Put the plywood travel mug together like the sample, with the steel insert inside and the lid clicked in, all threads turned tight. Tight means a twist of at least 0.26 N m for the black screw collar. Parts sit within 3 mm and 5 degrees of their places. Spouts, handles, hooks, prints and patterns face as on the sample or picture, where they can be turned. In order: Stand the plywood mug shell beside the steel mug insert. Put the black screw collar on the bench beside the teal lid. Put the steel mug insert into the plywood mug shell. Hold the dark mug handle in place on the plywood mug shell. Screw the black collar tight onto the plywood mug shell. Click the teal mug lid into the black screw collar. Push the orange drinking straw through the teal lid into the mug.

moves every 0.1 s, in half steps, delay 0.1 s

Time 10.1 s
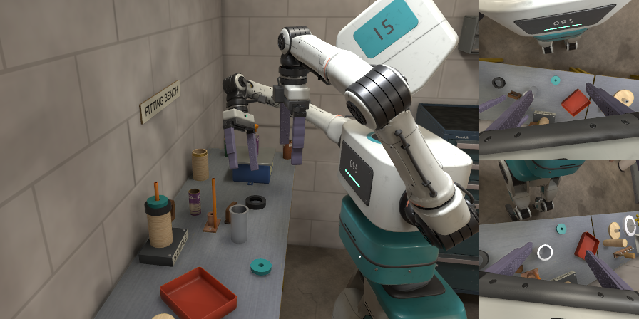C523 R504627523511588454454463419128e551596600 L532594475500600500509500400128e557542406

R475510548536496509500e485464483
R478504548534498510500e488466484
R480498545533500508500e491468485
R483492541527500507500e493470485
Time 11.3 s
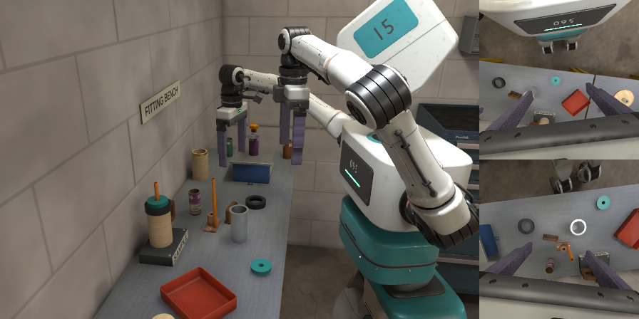C523 R495626543500600500458500409128e547581593 L532594476500600500509500400128e557542406

B501500499
B508500490
B520500473
R497504502 B533499456
R495504503 L495502503 B542498444
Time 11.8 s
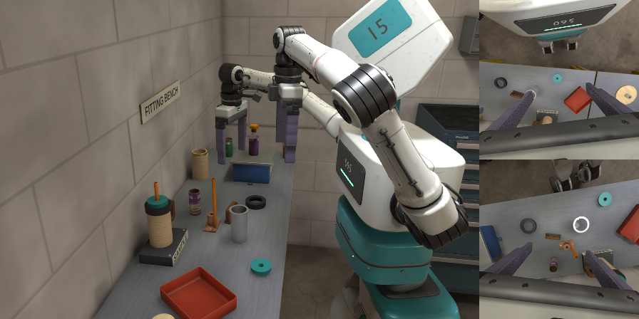C523 R494626548500600500453500412128e547581595 L527594479499600500504500400128e551542408

B545497440
R501500502 B542498444
B533498455
B521499471
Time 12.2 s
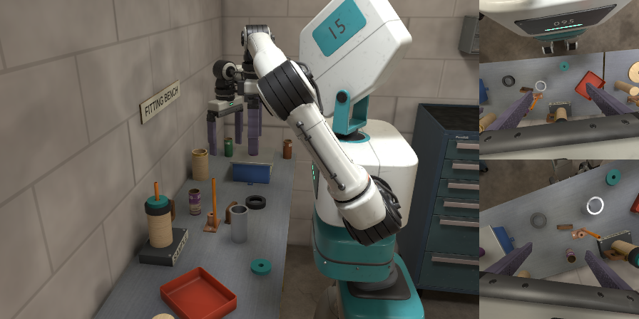C523 R489626568500600499438500421128e551582604 L509595494500600500486500401128e521542419

R503498497 B508500489
R501498496 L503498497
hold
hold
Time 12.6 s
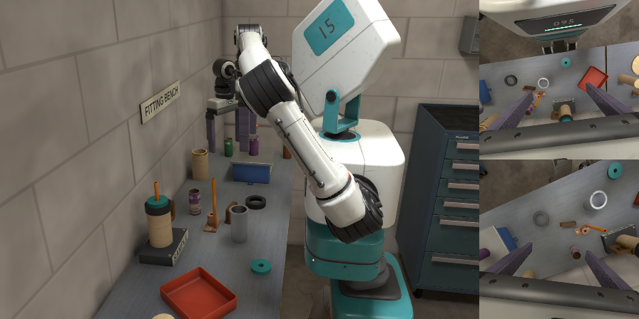C523 R489626571500600499436500423128e552581606 L507594496500600500483500401128e513542423

L499502501
hold
hold
hold
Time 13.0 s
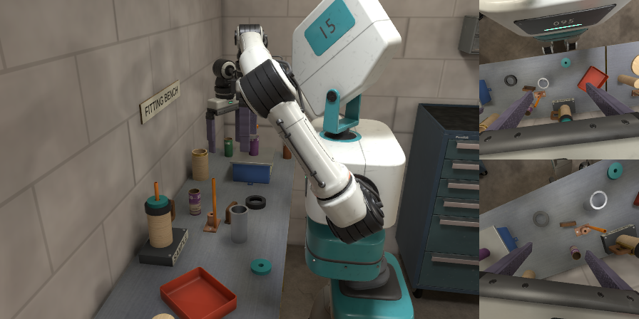C523 R489626571500600500436500423128e552581606 L507594496500600500483500401128e513542423

hold
E502501
E512503
E525507
E529508
hold
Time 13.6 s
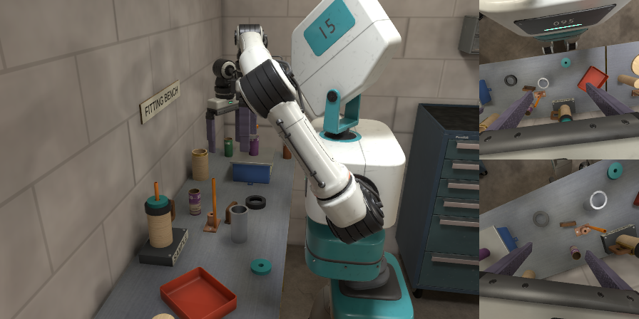C523 R489626571500600500436500423128e552581606 L507594496500600500483500401128e513542423

hold
hold
hold
hold
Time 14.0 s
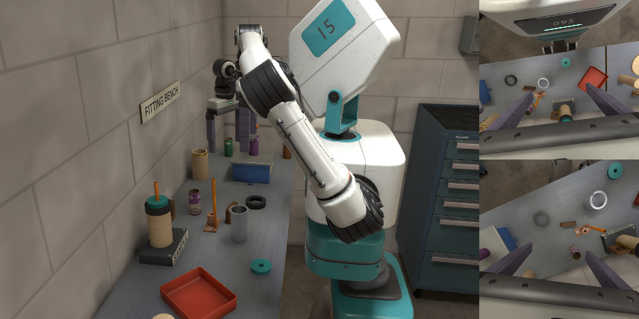C523 R489626571500600500436500423128e552581606 L507594496500600500483500401128e513542423

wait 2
R493506519501500502460 L500496487500484500460
R482512541504500505460 L498494473500466500460
R468520568506500508460 L496490454500446500460
R459528591509500511500 L495488441500428500500e532480445
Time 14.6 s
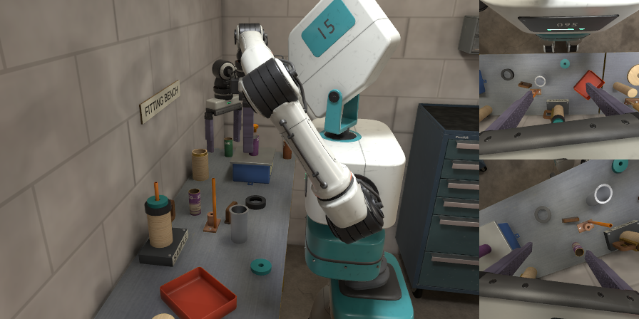C523 R486628577498600501436500423117e552583607 L506594492500600500501500400127e514541420

R457530601510500512479 L495490434500418500461e541480440
R455528602512500514500 L495494431499416498500e539486441
R454528604512500514500 L495496431499416498500e524498438
R454528604512500511500 L495498431500416500500e514506439
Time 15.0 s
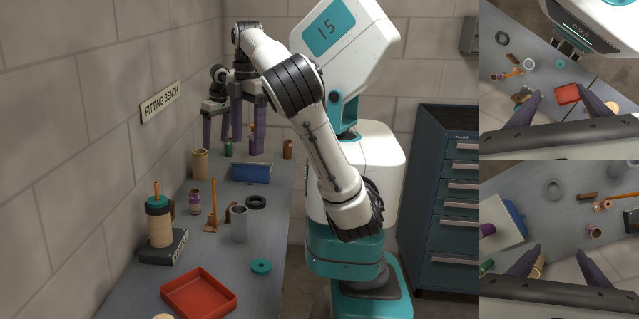C523 R477635599489599508436499423085e555587609 L505592477500600500559500420088e522537407

R454530604512500511500 L494500430500416500500e508512438
R454530601512500514500 L495502431499416498500e501520439
R454530601512500514500 L495514434499416498500e494526443
R454530601512500514500 L495528441497418500500e499524446
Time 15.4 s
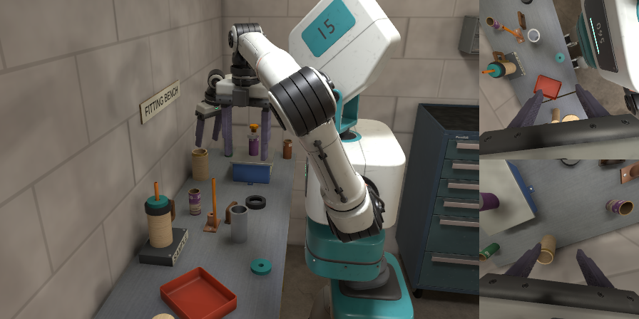C523 R467641622481597515436500423085e553590609 L504592462500600501596500472078e524540393

R454532595512500514500 L497542456497420500500e497524456
R460532586510500512500 L497548471500426500500e486528465
R472526557 L497542484500450500500e486522477
R485516526504500505500 L499528493500474500500
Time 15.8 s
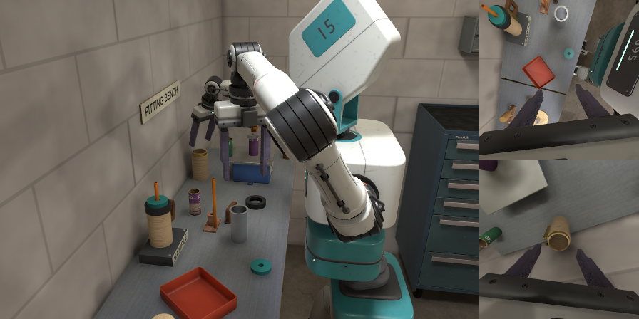C523 R458648641474594522436500423085e549593608 L503601454500600500596500528078e522546382

R495506507 L502514499500490500500
hold
hold
hold
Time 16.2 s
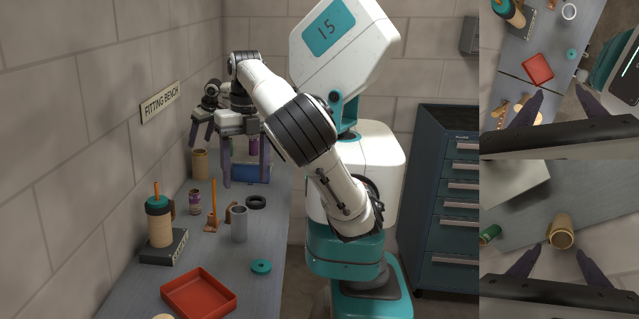C523 R457650643472593523436500423085e548594607 L503604453500600500594500535078e522548381

hold
R500508497
R502520493
R502536493
